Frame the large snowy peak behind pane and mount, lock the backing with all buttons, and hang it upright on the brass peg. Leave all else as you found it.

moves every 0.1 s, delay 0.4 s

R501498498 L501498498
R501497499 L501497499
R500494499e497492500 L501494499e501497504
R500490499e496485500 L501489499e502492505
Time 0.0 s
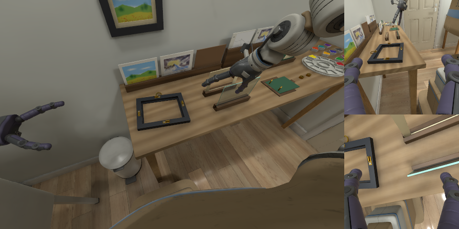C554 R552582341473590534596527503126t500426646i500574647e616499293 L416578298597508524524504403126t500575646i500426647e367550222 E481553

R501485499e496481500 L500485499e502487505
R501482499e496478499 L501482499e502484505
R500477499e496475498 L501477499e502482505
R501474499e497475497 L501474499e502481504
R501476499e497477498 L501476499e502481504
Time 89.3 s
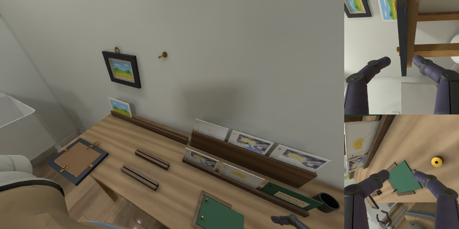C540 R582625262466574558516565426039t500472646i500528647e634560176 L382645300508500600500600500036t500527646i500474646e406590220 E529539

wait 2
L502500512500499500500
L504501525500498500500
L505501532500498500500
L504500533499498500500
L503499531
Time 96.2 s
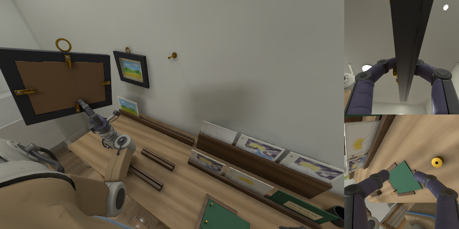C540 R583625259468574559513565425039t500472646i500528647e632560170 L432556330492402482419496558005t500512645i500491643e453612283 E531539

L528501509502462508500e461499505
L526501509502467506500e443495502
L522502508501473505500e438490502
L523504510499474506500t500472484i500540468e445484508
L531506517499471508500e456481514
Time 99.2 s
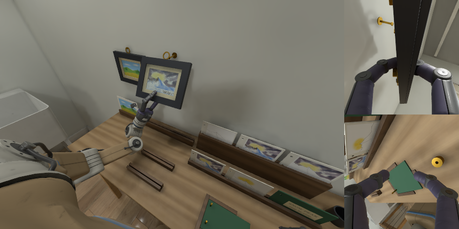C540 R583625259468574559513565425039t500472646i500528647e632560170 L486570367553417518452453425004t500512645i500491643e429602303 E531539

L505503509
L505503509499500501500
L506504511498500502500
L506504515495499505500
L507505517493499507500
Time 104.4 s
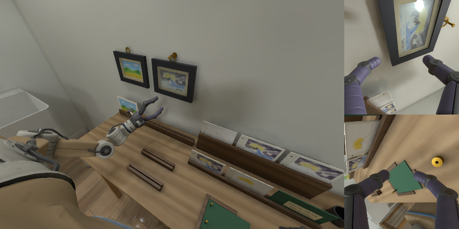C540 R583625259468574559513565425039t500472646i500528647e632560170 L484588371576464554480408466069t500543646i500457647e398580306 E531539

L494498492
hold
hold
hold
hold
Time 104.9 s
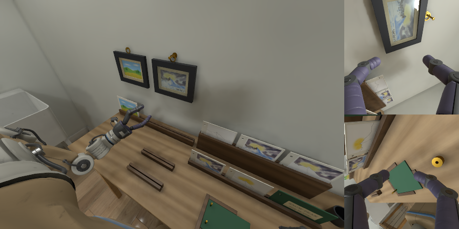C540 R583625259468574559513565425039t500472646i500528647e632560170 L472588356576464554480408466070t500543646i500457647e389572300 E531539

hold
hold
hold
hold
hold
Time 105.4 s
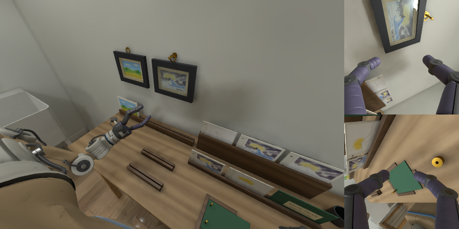C540 R583625259468574559513565425039t500472646i500528647e632560170 L472588356576463553480408465070t500543646i500457647e388573300 E531539

hold
hold
hold
hold
hold
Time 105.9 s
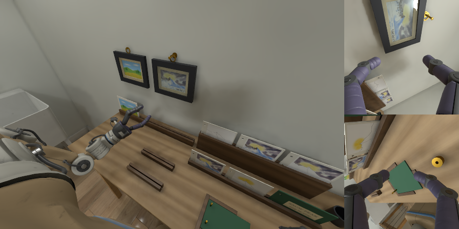C540 R583625259468574559513565425039t500472646i500528647e632560170 L472588356576463553480408465070t500543646i500457647e389573300 E531539

done
